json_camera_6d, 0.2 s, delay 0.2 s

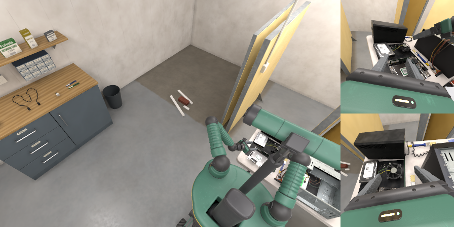R 1001 319 1539, 35 -2 94, 87 37 -32, 110. L 739 287 1583, 88 5 47, 29 73 -62, 58. Base. Camera 1545, 1 -63 -77
{"right": {"position": [1.001, 0.319, 1.539], "rotation": [0.343, -0.927, -0.152, 0.871, 0.374, -0.319], "gripper": 0.110}, "left": {"position": [0.739, 0.287, 1.583], "rotation": [0.370, -0.686, -0.627, 0.288, 0.726, -0.624], "gripper": 0.058}, "base": [0.000, 0.000, 0.000]}

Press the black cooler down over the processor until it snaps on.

{"right": {"position": [1.000, 0.322, 1.547], "rotation": [0.318, -0.947, -0.033, 0.911, 0.315, -0.264], "gripper": 0.110}, "left": {"position": [0.725, 0.271, 1.579], "rotation": [0.331, -0.651, -0.683, 0.189, 0.755, -0.628], "gripper": 0.058}, "base": [0.000, 0.000, 0.000]}
